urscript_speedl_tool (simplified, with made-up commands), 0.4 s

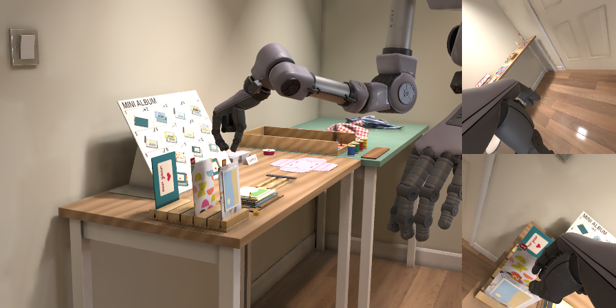R -3 248 1391, -1 100 1, -89 -2 46, 10, tips 15 35 125, 22 59 125, 5 60 125, -11 40 66, -27 38 60. L 241 200 665, 0 100 0, 88 0 48, 96, tips 15 12 123, 26 -105 124, 5 -106 125, -16 -106 122, -40 -102 103. Base. Camera 439, 0 19 98, 100 -1 0

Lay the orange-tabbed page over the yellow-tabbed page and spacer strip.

right: speedl(in_tool([0.001, -0.003, 0.026, 0.00, 0.00, 0.00]), a=5)
right: rq_move(228)
right: set_thumb([0.000, 0.000, 0.000])
right: set_index([0.000, 0.000, 0.000])
right: set_middle([0.000, 0.000, 0.000])
right: set_ring([0.000, 0.000, 0.000])
right: set_little([0.000, 0.000, 0.000])
left: speedl(in_tool([0.000, 0.000, 0.000, 0.00, 0.00, 0.00]), a=5)
left: rq_move(0)
left: set_thumb([0.000, 0.000, 0.000])
left: set_index([0.000, 0.000, 0.000])
left: set_middle([0.000, 0.000, 0.000])
left: set_ring([0.000, 0.000, 0.000])
left: set_little([0.000, 0.000, 0.000])
set_base([0.000, 0.000, 0.000])
